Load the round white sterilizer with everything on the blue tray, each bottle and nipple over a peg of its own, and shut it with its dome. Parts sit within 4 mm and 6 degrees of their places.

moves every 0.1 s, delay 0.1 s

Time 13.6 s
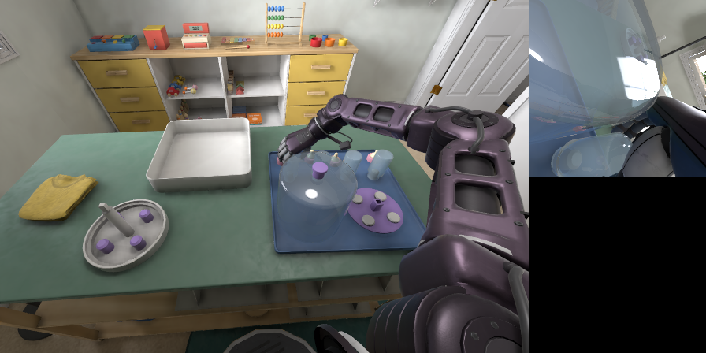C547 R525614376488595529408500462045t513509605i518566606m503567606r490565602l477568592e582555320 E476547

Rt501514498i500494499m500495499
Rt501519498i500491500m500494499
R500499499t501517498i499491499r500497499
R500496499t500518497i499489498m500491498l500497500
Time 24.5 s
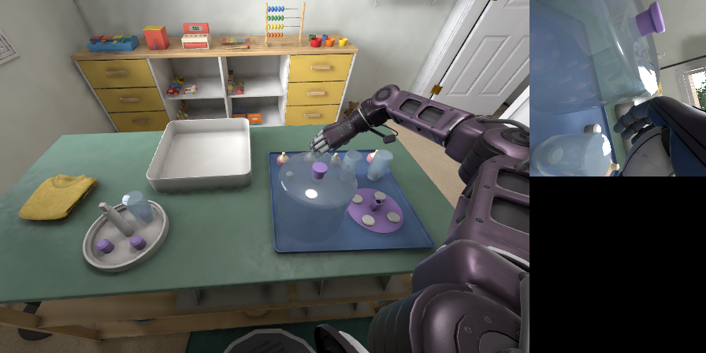C547 R550606378481591537411500454057t512504604i518574605m503574606r489574602l477574592e593557311 E476547

R499517499
R499520499
R499517499
R499510499
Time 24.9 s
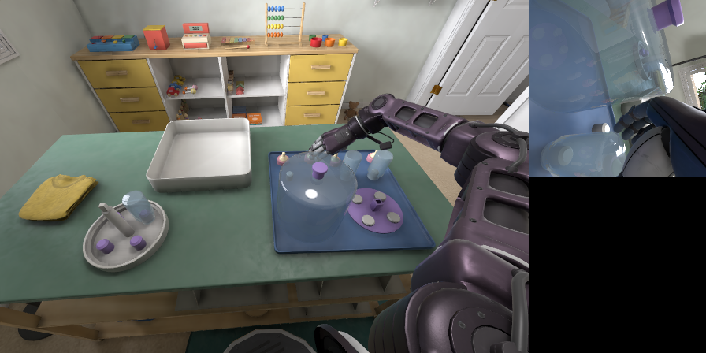C547 R550613377481591537411500454057t512504604i518574605m503574606r489574602l477574592e592558312 E476547

R500504499
hold
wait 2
Rt500512500i500488500m500488500r500488500l500490500
Rt500505500i500497500m500499499r500494500l500496500
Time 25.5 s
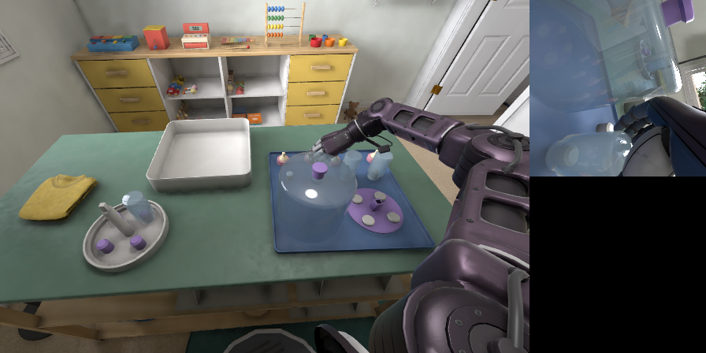C547 R550614377481591537411500454057t512504604i518574605m503574606r489574602l477574592e592559312 E476547

Rt500503500i500497500m500497499
Rt500503500i500498500m500498500r500496500l499497499
Rt501510499i500493499m500495499
Rt501518498i500490499m500494499
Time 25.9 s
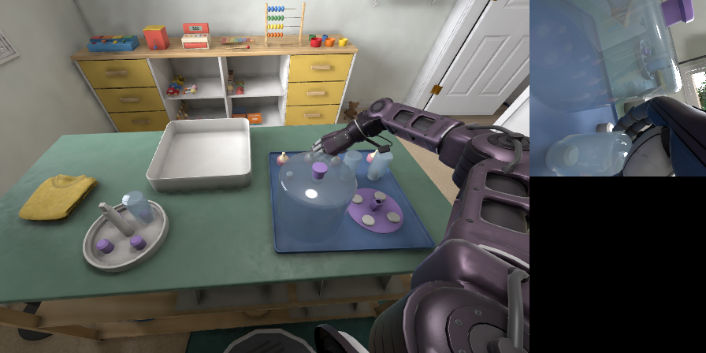C547 R550614377481591537411500454047t512509605i518569605m503570605r489567602l477568592e592559312 E476547

R499500500t501519497m500494499
R499499500t501519497i499490499m500493499r501498500l500499500
R499495499i499489499r501497500l500498500
R499490499m501493499
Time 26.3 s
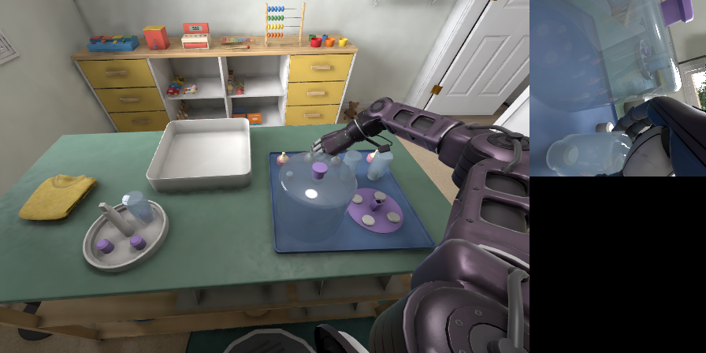C547 R550614378481591537411500454043t513512604i518567605m503568605r489564602l477564591e592559312 E476547

R499484499t500518497
R499478499
R495476502
R486476508
